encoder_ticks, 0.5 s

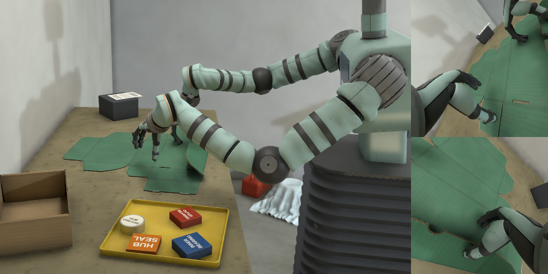R joints 67 24 -44 75 86 -120 104, 560 -74 30, -41 9 -91, 88 -23 -42, 58, tips 12 3 105, 18 74 106, 3 74 105. L joints 50 19 -8 79 65 -84 5, 640 127 57, 13 -10 -99, -76 63 -16, 64, tips 12 -1 105, 17 -78 105, 4 -78 105. Torso joints 222. Base. Camera 307 1300 537, 13 -93 -34, -99 -15 4
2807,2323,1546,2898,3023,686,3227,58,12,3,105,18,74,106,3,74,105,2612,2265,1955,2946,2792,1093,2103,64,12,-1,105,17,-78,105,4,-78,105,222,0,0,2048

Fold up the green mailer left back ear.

2804,2319,1542,2887,3024,687,3224,58,13,4,105,18,75,106,3,74,105,2612,2260,2013,2918,2648,1153,2247,64,12,-1,105,17,-77,105,4,-78,105,221,0,0,2048
